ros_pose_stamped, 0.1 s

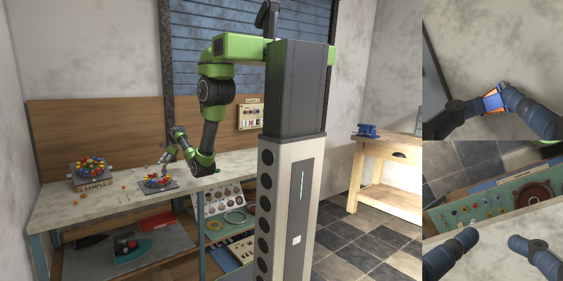R 267 -478 98, 0 0 -100, 24 97 1, 66, tips 0 -21 146, 12 104 128, -12 21 147. L 582 296 45, -5 52 -86, 80 -49 -34, 57, tips 0 17 146, 12 -104 128, -12 -12 143. Base. Camera -701 689 519, 85 -48 -23, -50 -87 -1
right_pose: {position: {x: 0.2674, y: -0.4784, z: 0.0977}, orientation: {x: 0.123, y: 0.992, z: 0.002, w: 0.001}}
right_gripper: {position: 0.0664}
right_thumb: {thumb_x: 0.0000, thumb_y: -0.0212, thumb_z: 0.1456}
right_index: {index_x: 0.0115, index_y: 0.1037, index_z: 0.1281}
right_middle: {middle_x: -0.0115, middle_y: 0.0210, middle_z: 0.1470}
left_pose: {position: {x: 0.5822, y: 0.2961, z: 0.0447}, orientation: {x: -0.858, y: -0.438, z: -0.100, w: 0.250}}
left_gripper: {position: 0.0571}
left_thumb: {thumb_x: 0.0000, thumb_y: 0.0165, thumb_z: 0.1457}
left_index: {index_x: 0.0115, index_y: -0.1036, index_z: 0.1280}
left_middle: {middle_x: -0.0115, middle_y: -0.0117, middle_z: 0.1435}
base: {forward: 0.0000, left: 0.0000, turn_left: 0.000}

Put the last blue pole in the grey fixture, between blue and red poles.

right_pose: {position: {x: 0.2673, y: -0.4783, z: 0.0978}, orientation: {x: 0.123, y: 0.992, z: 0.003, w: 0.001}}
right_gripper: {position: 0.0658}
right_thumb: {thumb_x: 0.0000, thumb_y: -0.0214, thumb_z: 0.1458}
right_index: {index_x: 0.0115, index_y: 0.1040, index_z: 0.1284}
right_middle: {middle_x: -0.0115, middle_y: 0.0209, middle_z: 0.1470}
left_pose: {position: {x: 0.5796, y: 0.2984, z: 0.0927}, orientation: {x: -0.868, y: -0.418, z: -0.110, w: 0.243}}
left_gripper: {position: 0.0412}
left_thumb: {thumb_x: 0.0000, thumb_y: 0.0051, thumb_z: 0.1413}
left_index: {index_x: 0.0115, index_y: -0.1029, index_z: 0.1286}
left_middle: {middle_x: -0.0115, middle_y: -0.0011, middle_z: 0.1390}
base: {forward: 0.0000, left: 0.0001, turn_left: 0.000}
